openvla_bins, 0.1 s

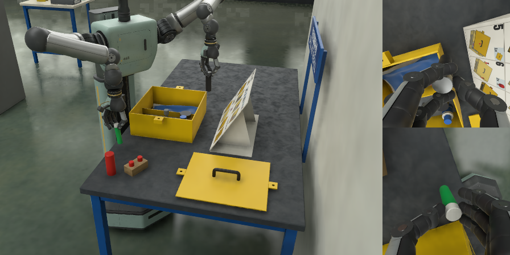R -327 -8 1610, -2 87 50, -86 -27 44, 17, tips 0 -10 144, 23 26 146, 0 25 146, -23 26 146. L 94 -281 1866, -1 88 48, 83 28 -49, 24, tips 0 17 144, 23 6 142, 0 -25 147, -23 8 142. Base. Camera 912, 1 -87 -49

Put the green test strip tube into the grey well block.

129 117 123 128 128 128 5 128 128 128 128 128 128 128 128 128 128 128 128 128 128 128 128 128 128 18 128 128 128 128 128 128 128 128 128 128 128 128 128 128 128
